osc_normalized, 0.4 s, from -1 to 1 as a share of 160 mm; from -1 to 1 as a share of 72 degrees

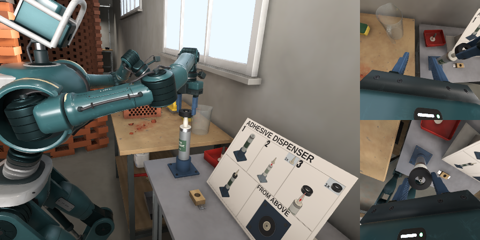R 512 19 270, 0 1 -100, 70 -72 0, 56. L 456 179 298, 69 -8 -72, -12 -99 -1, 56. Base. Camera 235 -826 543, 27 90 -33, 96 -27 5

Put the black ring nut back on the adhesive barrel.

[0.000, -0.002, -0.072, 0.000, 0.000, 0.000, 0.18, 0.000, 0.000, 0.000, 0.000, 0.000, 0.000, -0.01, 0.000, 0.000, 0.000]
